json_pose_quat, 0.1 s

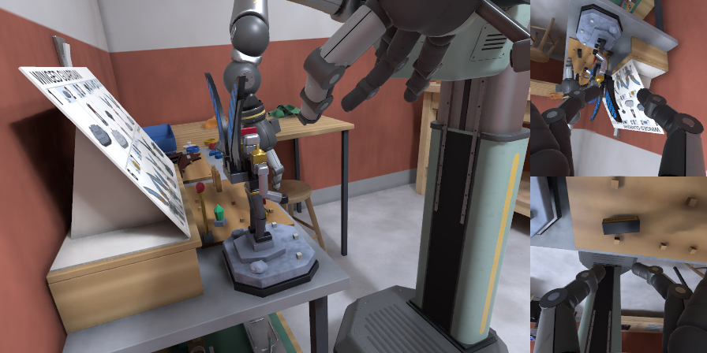R 482 -24 80, -18 -3 -98, 20 -98 -1, 31, tips 0 -26 145, 23 103 129, 0 24 146, -23 102 129. L 547 370 303, 26 -61 -75, 92 40 -1, 44, tips 0 32 145, 23 -103 129, 0 -30 147, -23 -102 129. Base. Camera 706 629 345, -29 -89 -34, -94 34 -8
{"right": {"position": [0.482, -0.024, 0.080], "rotation": [0.004, 0.991, 0.102, -0.091], "gripper": 0.031, "thumb": [0.000, -0.026, 0.145], "index": [0.023, 0.103, 0.129], "middle": [0.000, 0.024, 0.146], "ring": [-0.023, 0.102, 0.129]}, "left": {"position": [0.547, 0.370, 0.303], "rotation": [0.293, 0.512, 0.784, -0.195], "gripper": 0.044, "thumb": [0.000, 0.032, 0.145], "index": [0.023, -0.103, 0.129], "middle": [0.000, -0.030, 0.147], "ring": [-0.023, -0.102, 0.129]}, "base": [0.000, 0.000, 0.000]}

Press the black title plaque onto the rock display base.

{"right": {"position": [0.483, -0.024, 0.078], "gripper": 0.036, "thumb": [0.000, -0.029, 0.145], "index": [0.023, 0.102, 0.129], "middle": [0.000, 0.027, 0.146]}, "left": {"middle": [0.000, -0.029, 0.146], "ring": [-0.023, -0.102, 0.130]}}
